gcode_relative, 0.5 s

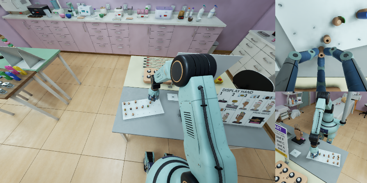R 506 120 43, 0 0 -100, 52 86 0, 13, tips 0 -14 146, 13 7 147, -13 7 146. Base. Camera 45 216 763, 59 5 -81, 9 -100 0

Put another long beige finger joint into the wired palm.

G91 G1 X0.1 Y-1.0 Z12.0 A0.0 B0.0 C0.0 S0.0
M100 (thumb) 0.0 1.4 -1.5
M100 (index) -2.5 -1.4 -1.4
M100 (middle) 1.6 -1.3 -1.4
